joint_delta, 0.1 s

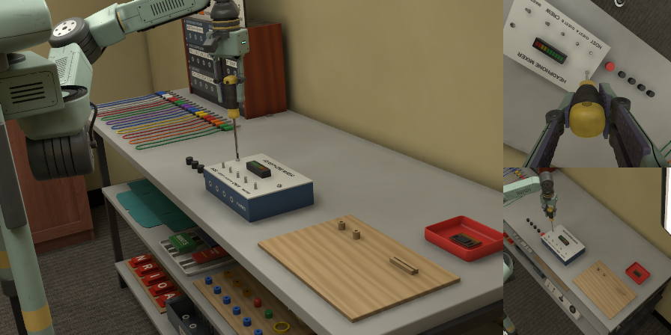R joints -72 112 71 99 64 104 117, 667 137 228, 0 0 -100, -49 87 0, 30. Torso joints 610. Base. Camera -8 -1182 576, 44 83 -34, 86 -50 -8

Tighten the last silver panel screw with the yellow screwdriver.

R484527519505477472235489
